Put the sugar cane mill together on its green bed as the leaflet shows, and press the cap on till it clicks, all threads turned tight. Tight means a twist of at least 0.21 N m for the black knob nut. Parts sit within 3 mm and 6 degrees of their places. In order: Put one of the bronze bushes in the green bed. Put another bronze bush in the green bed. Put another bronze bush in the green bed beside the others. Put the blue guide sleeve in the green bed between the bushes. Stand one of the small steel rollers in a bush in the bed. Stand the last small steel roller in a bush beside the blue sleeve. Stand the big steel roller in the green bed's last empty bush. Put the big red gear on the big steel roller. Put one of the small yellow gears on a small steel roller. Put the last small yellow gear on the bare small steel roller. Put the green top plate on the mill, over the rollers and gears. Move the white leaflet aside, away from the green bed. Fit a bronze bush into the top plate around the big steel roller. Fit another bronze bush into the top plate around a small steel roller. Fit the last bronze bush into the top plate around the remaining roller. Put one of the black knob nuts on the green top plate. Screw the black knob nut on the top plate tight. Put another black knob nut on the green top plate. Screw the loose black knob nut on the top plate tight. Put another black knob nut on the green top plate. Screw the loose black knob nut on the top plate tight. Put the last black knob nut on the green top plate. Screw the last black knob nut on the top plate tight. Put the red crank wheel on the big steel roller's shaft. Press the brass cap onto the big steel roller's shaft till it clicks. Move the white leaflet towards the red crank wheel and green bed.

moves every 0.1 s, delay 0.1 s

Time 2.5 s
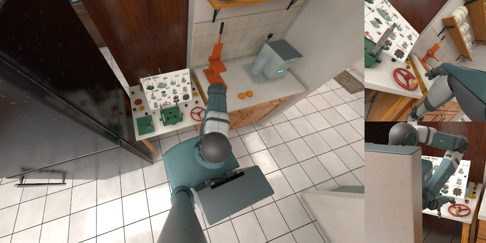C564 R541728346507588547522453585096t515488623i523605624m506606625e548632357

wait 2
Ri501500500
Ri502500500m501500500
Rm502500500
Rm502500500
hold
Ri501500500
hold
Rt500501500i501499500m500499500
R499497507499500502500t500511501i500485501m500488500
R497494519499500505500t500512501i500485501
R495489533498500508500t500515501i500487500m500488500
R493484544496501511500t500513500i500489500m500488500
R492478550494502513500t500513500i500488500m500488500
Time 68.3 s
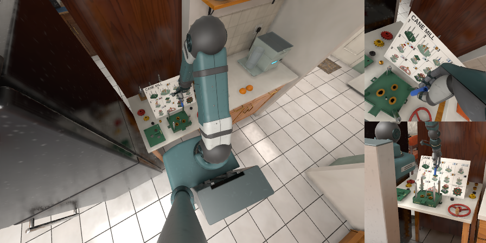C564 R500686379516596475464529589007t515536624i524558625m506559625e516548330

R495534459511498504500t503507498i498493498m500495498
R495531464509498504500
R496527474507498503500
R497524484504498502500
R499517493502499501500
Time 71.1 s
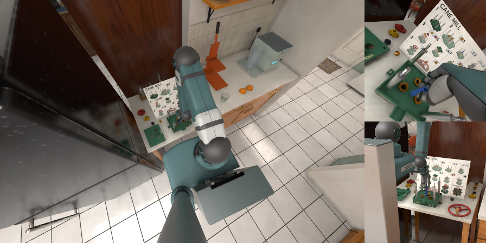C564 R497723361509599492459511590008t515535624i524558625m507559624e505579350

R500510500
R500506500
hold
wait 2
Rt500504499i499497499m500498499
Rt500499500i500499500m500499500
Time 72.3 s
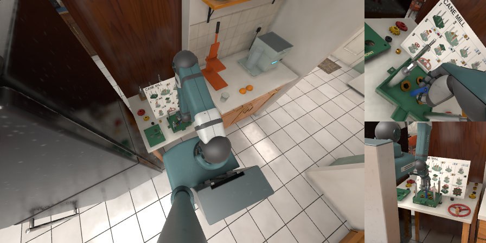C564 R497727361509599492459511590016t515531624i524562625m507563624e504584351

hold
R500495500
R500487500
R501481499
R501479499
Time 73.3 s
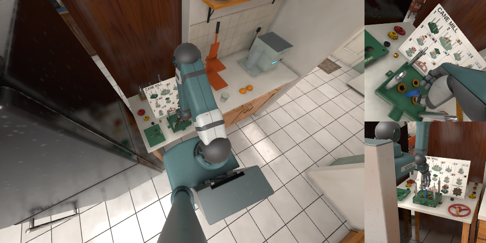C564 R497718361509599493459511590024t515527624i524567625m507566625e505575348

R493493508t500488500i500512500m500512500
R486485517500499501500t500481500i500518500m500519500
R477477526499498501500
R472472531499498501500i500509500
R469469534499498501500
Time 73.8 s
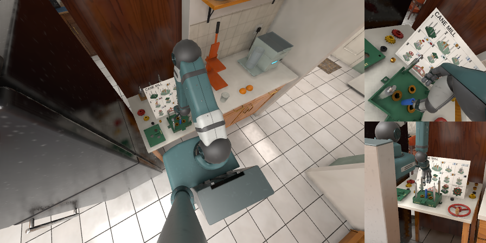C564 R492713367509599492458511590055t515512624i524582625m507582625e504569344

R469469534
R469469535499499501500
R468469535499499501500
R468469535499499501500
R469469534
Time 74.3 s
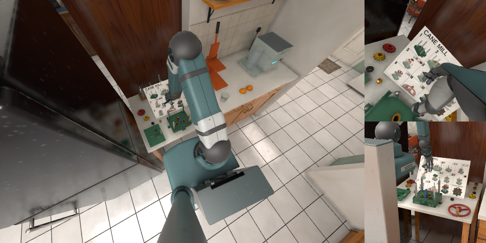C564 R476697385507599490455512588062t515508624i524585626m507585625e503560336

R469469534499500501500
R469469534499500501500
R470470533
R472472531500500501500
R476477526500500501500
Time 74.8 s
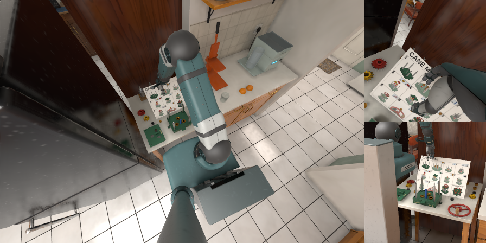C564 R461681403506599488454513588062t515508624i524585626m507585625e501558334

R481482520
R489489511
hold
hold
hold
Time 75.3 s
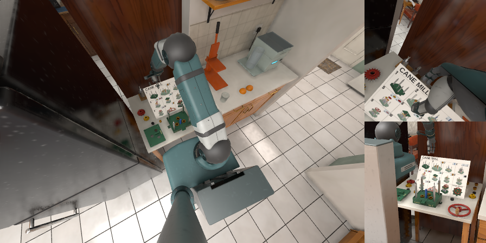C564 R453673411505599488454513588062t515508624i524585626m507585625e499560335

B504500500
B517500500
B533500500
B543500500
B544500500
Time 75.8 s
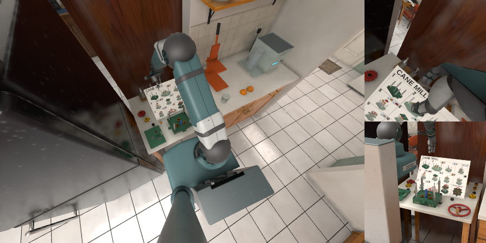C564 R452673412505599489454512588062t515508624i524585626m507585625e497560338

B535500500
B519500501
hold
hold
R501499499
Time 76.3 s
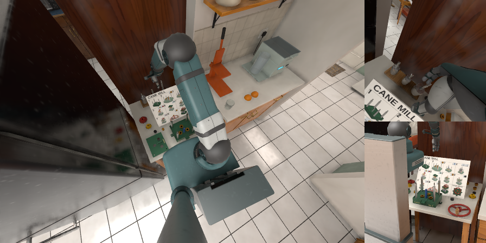C564 R453673411505599488454513588062t515508624i524585626m507585625e499560335

hold
hold
hold
hold
hold
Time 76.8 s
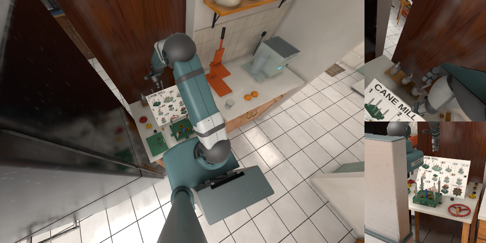C564 R453673411505599488454513588062t515508624i524585626m507585625e499560335

hold
R494508507
R488516513501500501500
R481527521501501502500
R477533527502501503500
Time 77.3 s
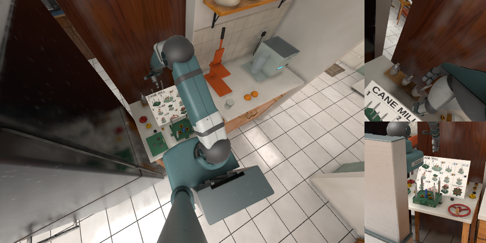C564 R450676414505599488454512588062t515508624i524585626m507585625e497564338

R475538528503501503500
R476538527503501503500
R478537523503501503500
R481535520503500503500
R485529516503500503500
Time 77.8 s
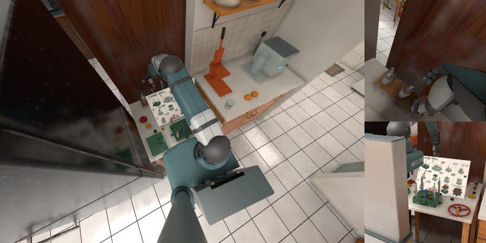C564 R438695427500600491455508589062t515508624i524585626m507585625e490588346

R489522512503500502500
R493514508502500502500
R496508505
R498503502501500501500
hold
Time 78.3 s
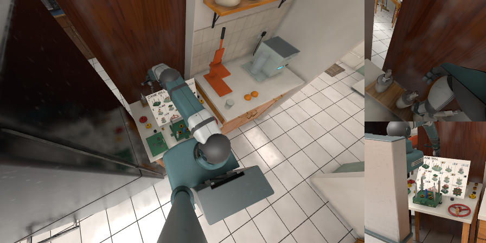C564 R433705433497600494455504589062t515508624i524585626m507585625e488602349

hold
hold
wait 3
R501507500
R501514501
R500520501
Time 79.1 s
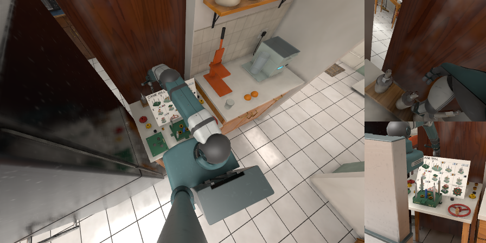C564 R433706433497600495455503589062t515508624i524585626m507585625e488603349

R500523500
R500524500
R500524500
R500524500
R500523500
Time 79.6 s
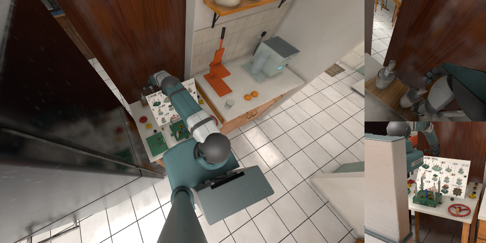C564 R433717434497600495455503589062t515508624i524585626m507585625e488614349

R500519500
R500515500
R500510500
R500506500
R500503500
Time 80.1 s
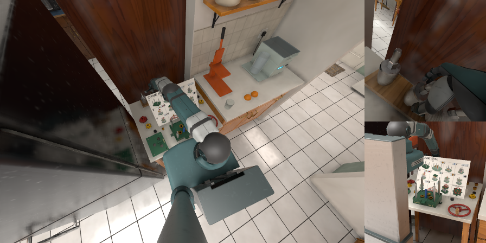C564 R433727433497600495455503589062t515508624i524585626m507585625e488625349

hold
hold
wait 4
Rt500506500i500495500m500495500
hold
Rt500506500m500495500
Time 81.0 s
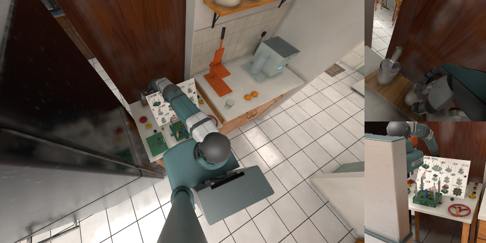C564 R433727433497600495455503589057t515510624i524583626m507583625e488626349

Rt500505500i500495500m500495500
Rt500504500i500495500m500495500
Rt500504500i500495500m500495500
Rt500504500i500495500m500495500
Rt500499500i500494500m500495500
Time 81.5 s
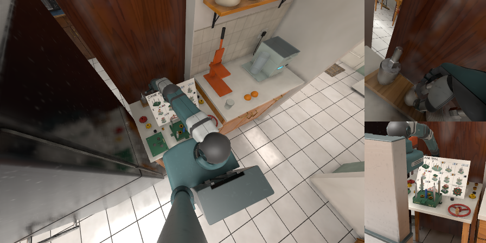C564 R433727434497600495455503589044t515515624i524574626m507575626e488625349

Rt500505499i500497499m500497499
Rt501517497i499493498m500493497
Rt502528493i498489497m499489496
Rt502529493i498487497m499488496
Rt502529493i498485497m499486496
Ri499485497
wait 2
R500496500
R500490500
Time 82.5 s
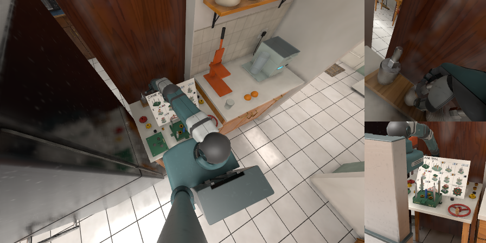C564 R433727433497600495455503589040t515518624i524574625m506574625e488626349

R501479500
R503466499
R508456496500501500500
R514451492500502500500
R519451489500502500500
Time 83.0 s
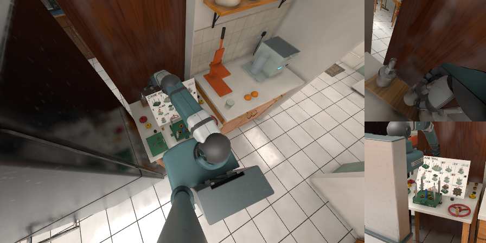C564 R435714432497600495456503590040t515519624i524574625m506574625e488611349

R522452486500502500500
R523453486500502500500
R522452486499502500500
R522452487499502499500
R522452487499502499500
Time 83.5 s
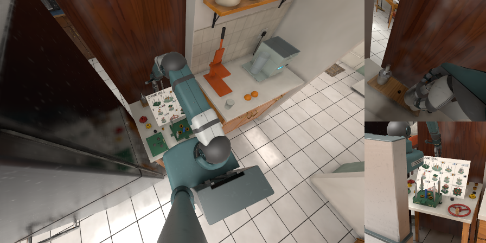C564 R447689425496600496460502591040t515519624i524574625m506574625e495577344

R522452487499502500500
R521452488499502500500
R520453489500502500500
R520454489500502500500
R518459490499502500500
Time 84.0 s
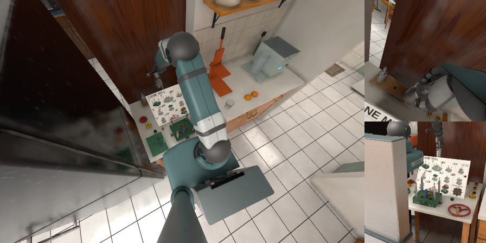C564 R457666419496600496463502593040t515519624i524574625m506574625e503557334

R515466492
R510476494499501500500
hold
R501495500
hold
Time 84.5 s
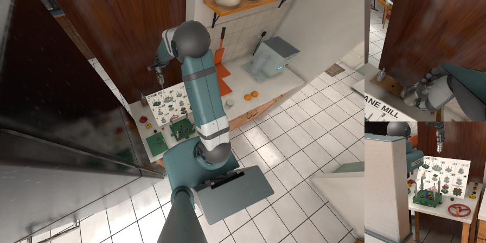C564 R461657416496600495465503594040t515519624i524574625m506574625e507550329

hold
R501497499500500500500 B496500500
B483500500
B467500500
B456500499
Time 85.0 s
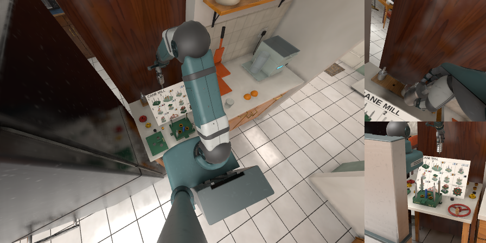C564 R462658415496600495465504594040t515519624i524574625m506574625e507550328

B456500499
B465500499
B481500500
R498501505
hold
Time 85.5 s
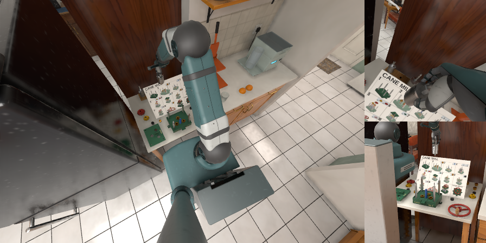C564 R461657416496600495465503594040t515519624i524574625m506574625e506550329

hold
Rt504528492i497484496m501487496
hold
hold
hold
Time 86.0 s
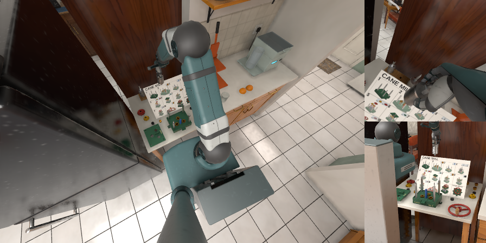C564 R461657416496600495465503594040t516519624i524574625m507574625e506551329

R507503492
R516508482500501500500
R525515473500502500500
R530518469500503500500
R532521465499503500500
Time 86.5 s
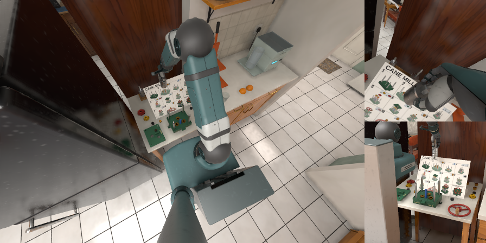C564 R468662409496600496467503594040t516519624i524574625m507574625e508548327

R533520465500503500500t501528492i498484497
R533520464500504500500
R533519464499504500500
R533519463499504500500
R533518463500504499500
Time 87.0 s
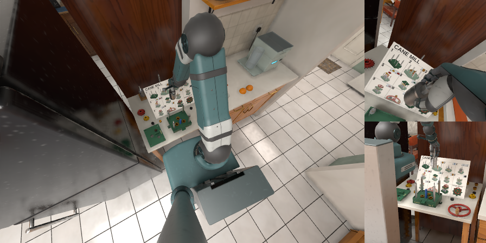C564 R486675389496600496474503596040t515519624i524574626m507574625e514544324

R534517463500505500500
R533518464499505500500
R531522466499505500500
R528528469499505499500
R521533478
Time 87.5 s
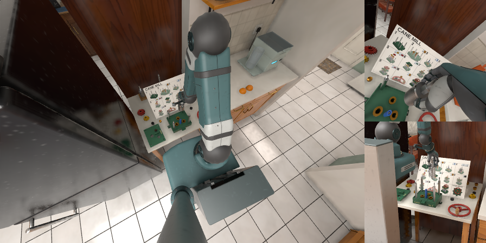C564 R501685372495600496482503598040t515519624i524574626m507574625e517545326

R512536487500502500500
R506533495500501500500
R502526499
R501515500
R501507499
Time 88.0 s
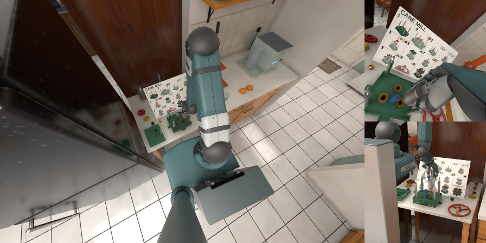C564 R505702367496600496484503599040t515519624i524574626m507574625e516559340

hold
R500499500
hold
hold
hold
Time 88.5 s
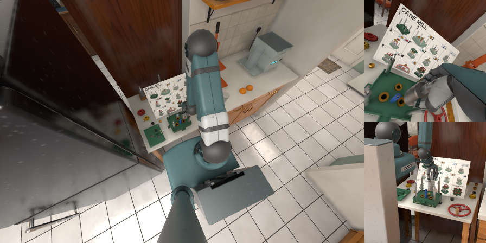C564 R505703367496600496484503599040t515519624i524574626m507574625e516562343

hold
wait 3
R500502500
R500508500
R500514499
R500517499
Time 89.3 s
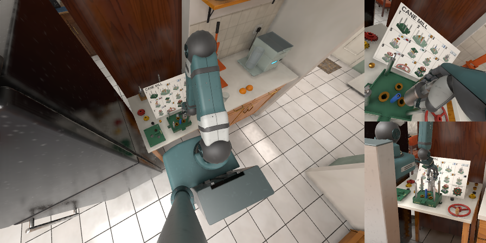C564 R505705368496600496484503599040t515519624i524574626m507574625e515564344

R500517499
R499515499t504528492
R498512499
R498510499
R499507499
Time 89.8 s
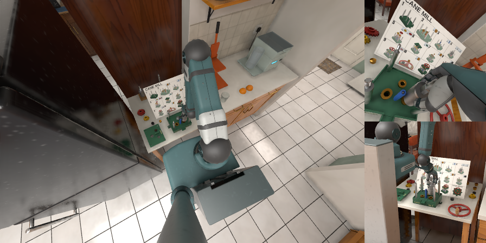C564 R505715367495600496484503599040t516519624i524574626m507574625e513575350

R500505499
R500503500
R500504499
R500504499
R500504499
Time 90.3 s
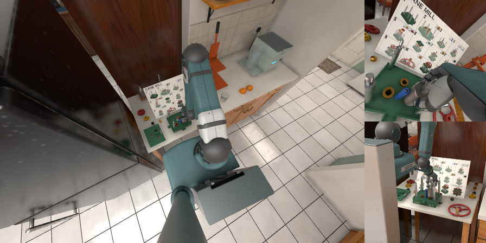C564 R505719367495600496484503599040t516519624i524574626m507574625e513578352

R500503500
R500503499
R500502499
R500501499
hold
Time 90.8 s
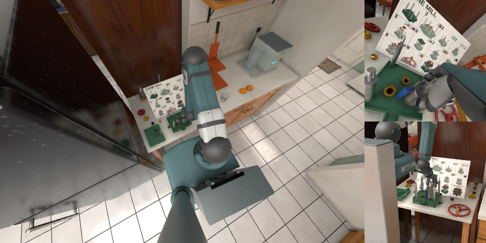C564 R505721367495600496484503599040t516519624i524574626m507574625e513581353

hold
R500501500t501515497i499492498m500493498
Rt499500500i500499500m500499500
Rt500498500i500502500m500502500
Rt500497500i500505500m500505500
Rt500491500i500511500m500511500
Rt500489500i500510500m500511500
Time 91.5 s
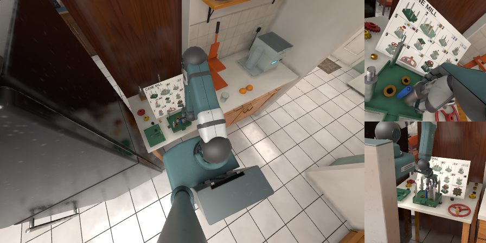C564 R505722367495600496484503599047t516515624i524578626m507577625e513581353

Rt500493500i500506500m500507500
Rt500498500m500502500
Rt500501500
hold
R500493500t500501500
R500481500
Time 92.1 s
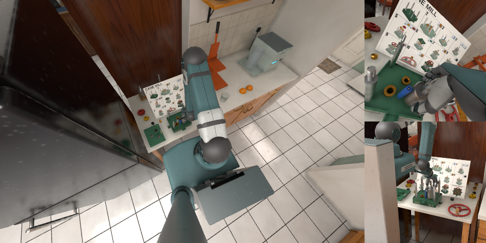C564 R505721367495600496484503599063t515508624i524586626m507586625e513580353

R496467502500498500500
R489457507500496499500
R478458515499494499500
R466467523499492499500
R457477529498490499500
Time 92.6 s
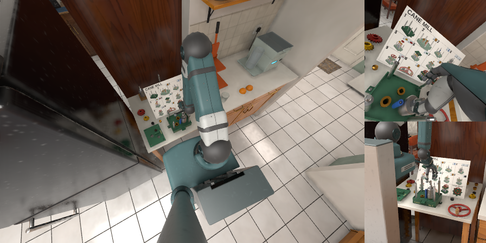C564 R497703373497600495476504597063t515508624i524586626m507586625e511562341

R453481531498490499500
R452481530499490499500
R452480529499491499500
R453478528499492500500
R454476528500494500500
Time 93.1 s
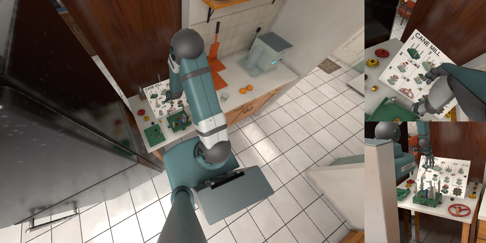C564 R475694386500600492462507592063t515508624i524586626m507586625e504558336

R455474527500494500500
R455473527500494500500
R456474526500495500500
R459475525500496500500
R463478522500496500500
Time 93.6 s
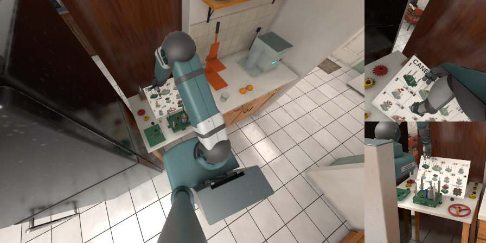C564 R451679402502600492452508587063t515508624i524586626m507586625e497559333

R469482518500497500500
R479488512
R490494506
hold
hold
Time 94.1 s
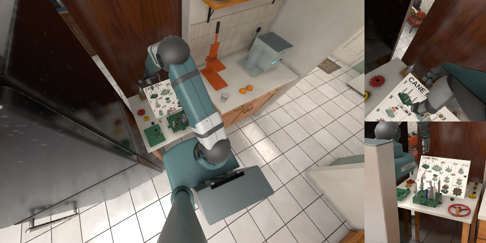C564 R442674407502600491450509586063t515508624i524586626m507586625e494561333

R500500500500500500500
R500500500
hold
B504500500
B517500500
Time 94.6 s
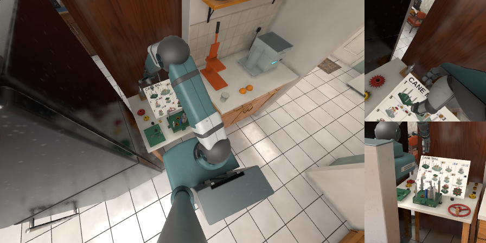C564 R442674407502600491450509586063t515508624i524586626m507586625e494561333

B533500500
B543500500
B544500500
B535500500
B519500500
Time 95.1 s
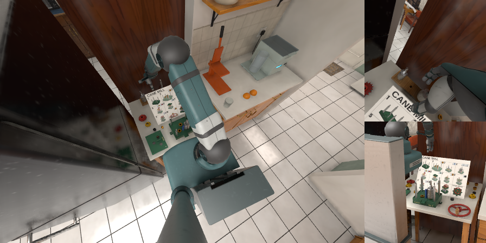C564 R442675407502600491450509586063t515508624i524586626m507586625e496561330

hold
hold
hold
hold
R491509506500499500500
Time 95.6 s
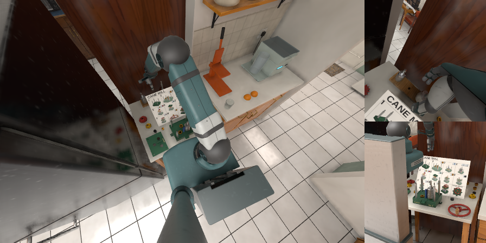C564 R442674407502600491450509586063t515508624i524586626m507586625e494561333

R481516509500498500500
R470526514501496500500
R463532519502496500500
R460537521502495501500
R460537519503495501500
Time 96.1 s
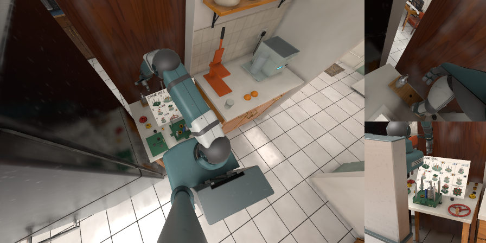C564 R429685414503600492445508583063t515508624i524586626m507586625e488574338

R464536516503495501500
R468534513503496501500
R474529509503497501500
R481523506503497501500
R488514504
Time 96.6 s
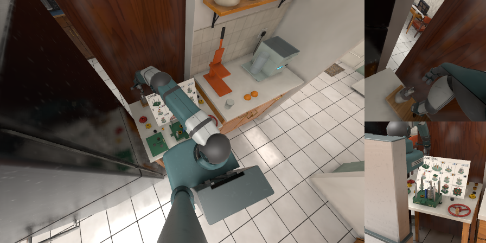C564 R412703421503600496439505579063t515508624i524586626m507586625e479605343

R493508502
R496503501
hold
R500500500
hold
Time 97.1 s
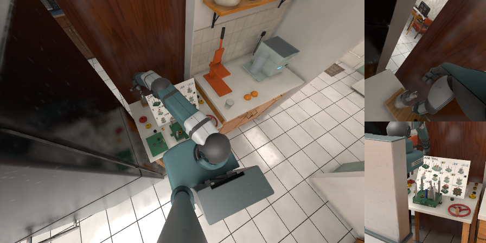C564 R410705422502600497438504578063t515508624i524586626m507586625e478609343

hold
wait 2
R500506500
R500513500501499500500
R500520499
R500523500500500500500
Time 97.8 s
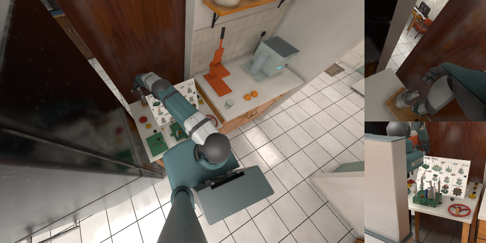C564 R410709422502600498437503578063t515508624i524586626m507586625e478611343

R501525500
R501525500
R500524500
R500522500
R500519500
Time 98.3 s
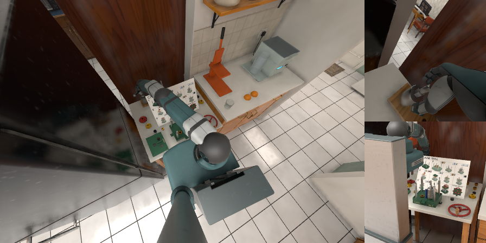C564 R410721422502600497438504578063t515508624i524586626m507586625e478625342

R500515500
R500510500
R500506500
hold
hold
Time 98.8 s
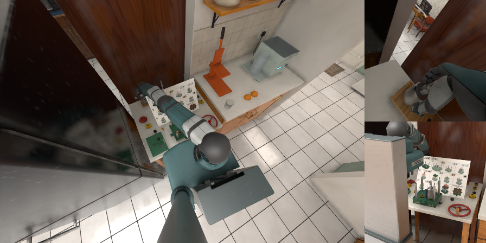C564 R410727422502600497438503578063t515508624i524586626m507586625e480638340

R500500501
hold
hold
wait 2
Rt500505500i500496500m500495500
hold
